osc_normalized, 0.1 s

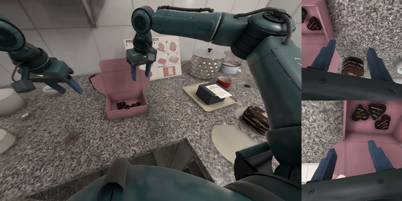R 529 -87 185, 19 8 -98, -32 95 1, 58. L 490 193 184, 31 -9 -95, 27 96 0, 58. Base. Head -15 42. Camera 110 -22 412, 72 -19 -67, -26 -97 0

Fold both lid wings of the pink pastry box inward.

[0.077, -0.074, 0.054, 0.010, -0.029, 0.091, -0.06, 0.077, -0.103, 0.048, -0.015, -0.004, -0.082, -0.05, 0.000, 0.000, 0.000, 0.000, 0.000]
